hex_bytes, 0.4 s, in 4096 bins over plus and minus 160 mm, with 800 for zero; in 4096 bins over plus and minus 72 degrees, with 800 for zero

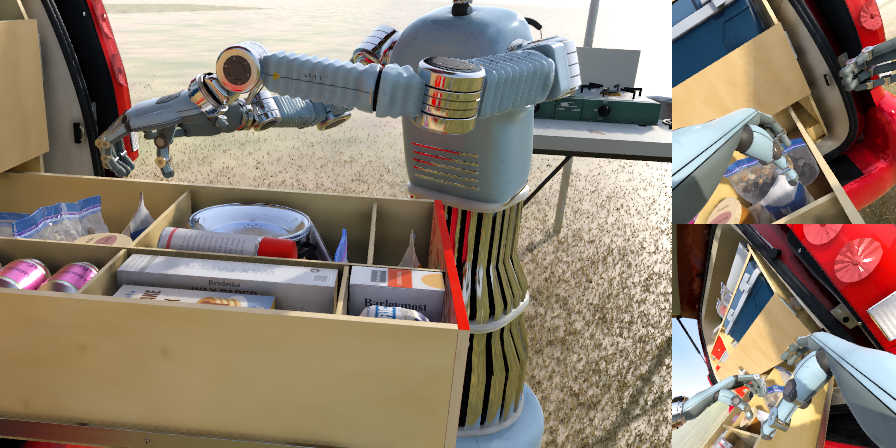R -265 238 1221, 20 10 -97, -97 -11 -21, 108, tips 16 23 126, 25 155 127, 7 155 127, -11 156 122, -28 156 103. L -289 278 1032, -3 98 18, 100 5 -8, 48, tips 16 -57 128, 25 -121 127, 6 -121 127, -11 -122 122, -28 -124 106. Camera 491, 2 33 94, 100 -5 0

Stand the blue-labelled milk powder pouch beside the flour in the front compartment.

8008007FD7FF80080000080080080080080080080080080080080080080080080063C8068D3800800801B4D8007E57F380083380080083380180183C80080082D7FF
